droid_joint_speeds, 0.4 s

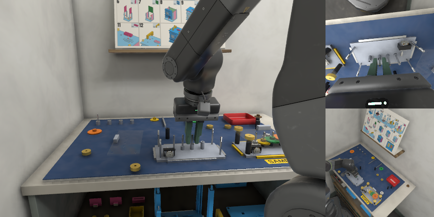R joints -47 14 117 -11 37 35, 368 198 849, 24 9 -97, -34 94 0, 14. Torso joints 319. Base. Camera -165 143 1074, 94 25 -25, 26 -97 0

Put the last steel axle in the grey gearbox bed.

[0.00, -0.06, -0.04, 0.02, 0.10, -0.03, 0.88, 0.000, 0.000, 0.000, 0.000]
